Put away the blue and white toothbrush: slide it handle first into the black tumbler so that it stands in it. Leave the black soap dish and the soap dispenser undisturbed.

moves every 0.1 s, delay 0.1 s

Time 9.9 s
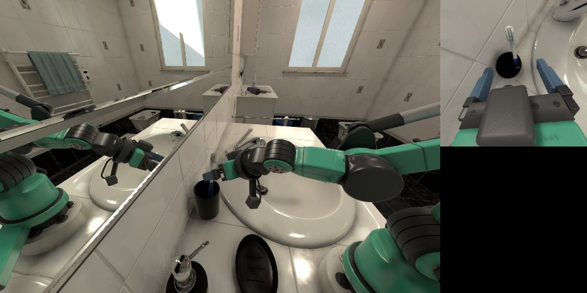C531 R496562322456569557585513551076

R516472480490499492500
R513475483493499494500
R510479488496500497500
R506488494
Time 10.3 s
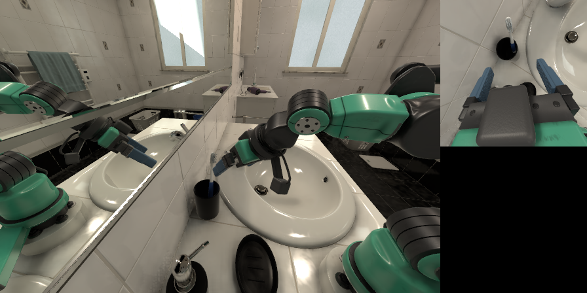C531 R503550314463580547586510550076

R502496498
hold
hold
hold
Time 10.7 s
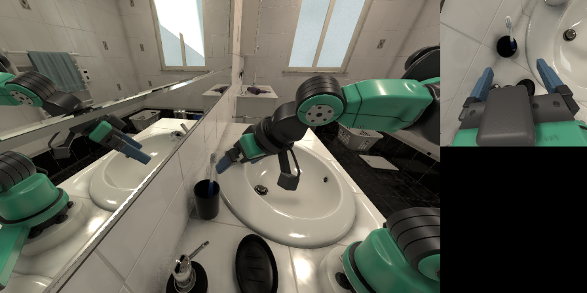C531 R504548313463581546586510550076

hold
hold
hold
hold
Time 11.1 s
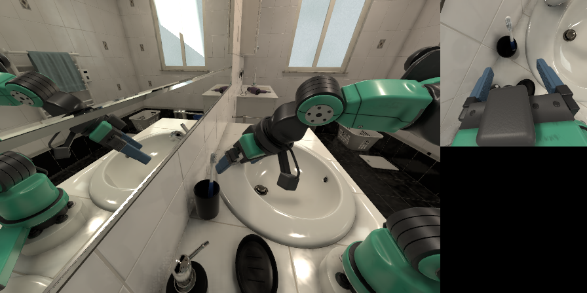C531 R504548313463581547586510550076

hold
hold
hold
hold
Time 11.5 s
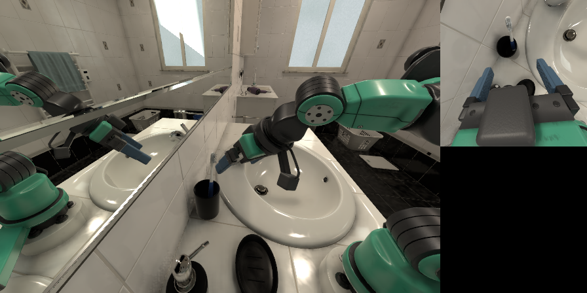C531 R504548313463581547586510550076

done
